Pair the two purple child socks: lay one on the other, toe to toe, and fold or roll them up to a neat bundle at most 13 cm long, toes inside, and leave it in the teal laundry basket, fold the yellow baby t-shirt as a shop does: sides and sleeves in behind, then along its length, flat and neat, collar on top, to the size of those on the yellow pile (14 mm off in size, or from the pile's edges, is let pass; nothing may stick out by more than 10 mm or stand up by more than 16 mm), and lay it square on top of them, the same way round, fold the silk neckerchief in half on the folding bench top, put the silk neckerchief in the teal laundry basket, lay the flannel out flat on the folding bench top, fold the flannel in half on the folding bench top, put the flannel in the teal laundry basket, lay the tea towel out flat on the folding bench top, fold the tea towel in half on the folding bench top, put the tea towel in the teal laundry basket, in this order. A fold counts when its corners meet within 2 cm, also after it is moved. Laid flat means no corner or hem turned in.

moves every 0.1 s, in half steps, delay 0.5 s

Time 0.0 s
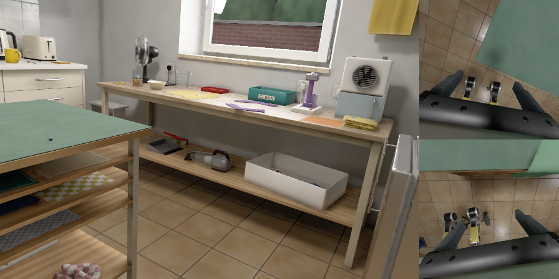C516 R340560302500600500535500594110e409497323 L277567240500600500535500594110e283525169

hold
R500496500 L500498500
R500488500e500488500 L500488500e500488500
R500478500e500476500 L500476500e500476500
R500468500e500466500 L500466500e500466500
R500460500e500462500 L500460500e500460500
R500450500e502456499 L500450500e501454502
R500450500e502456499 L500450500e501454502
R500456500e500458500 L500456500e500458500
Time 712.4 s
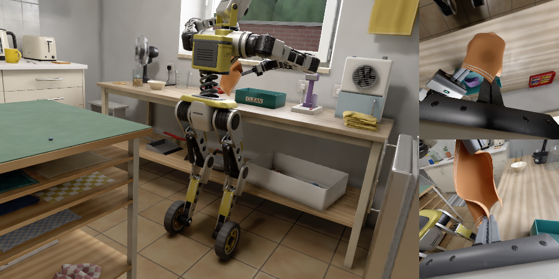C516 R554534744414547518521501598002e634507670 L540508751516596525441489580002e472470775

R512490490496506485500 L497508497492464491500
R512490490496508485500 L497510497492464491500
R512492490497508484500 L497508497494464492500
R511492488497506481500 L497508497494464492500e497494497
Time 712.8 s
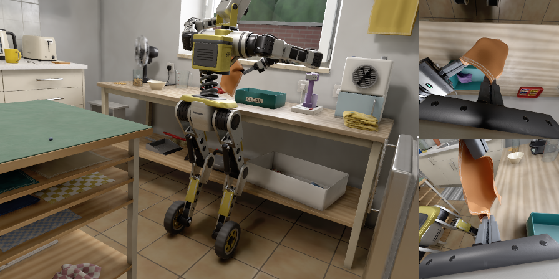C516 R557532742421558520525501597002e636500668 L540509751515596524421497561002e471470775

R511492488496506483500 L499508496494464492500
R510492487496508483500e500460494 L497508497494464492500
R510492487496508483500 L499510496493464495500
R510492487497508481500 L499510496493462495500
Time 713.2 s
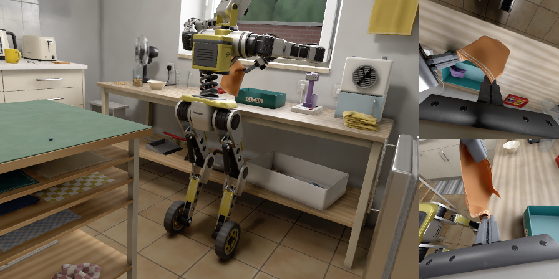C516 R559530740429567523531500595002e637494667 L539511750515596523408505538002e471471775

R510494487496508483500 L499510496495462494500
R510494487496508483500 L499512496495464494500
R510492487497508481500 L499512496495464494500
R510492487497508481500 L499510496496462495500
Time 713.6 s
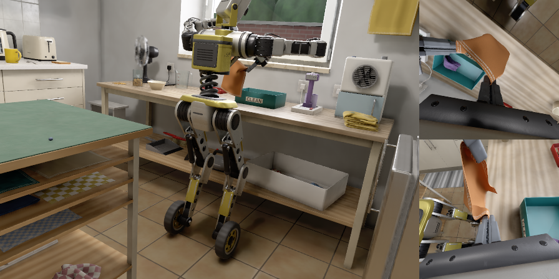C516 R562528737440576524536498593002e637486666 L539513749514596522401511511002e471470775

R508492485499510483500 L498510494496462495500
R508494485499510483500 L499510496496464495500
R508494485497510481500 L499512496496464495500e504494499
R508494485497508481500 L499512496496462495500e504492499
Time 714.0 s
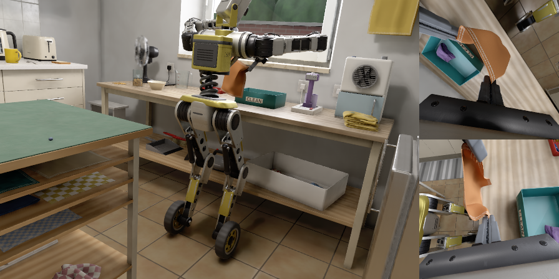C516 R563527735451583525540496591002e636479665 L538515749512597522402515486002e472470775

R508492485499508483500 L498510494498462494500
R508492485499510483500 L498510494498464494500
R508494485499510483500 L499510496496464495500
R507494486499508483500 L499510496496466495500
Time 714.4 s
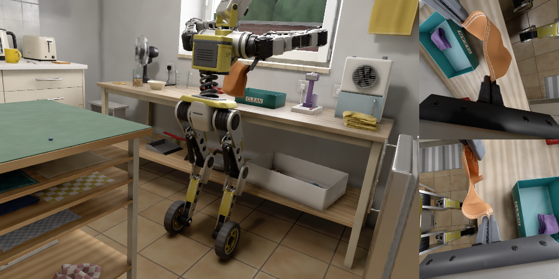C516 R565525731465589527546491588002e635473665 L538517747509597522410518460002e473470775

R508494488500508484500 L499510496499470496500
R507496489500506487500 L499508496500474497500
R504498492499506490500 L500506497499480498500
R503498495499504493500 L499504498499486498500
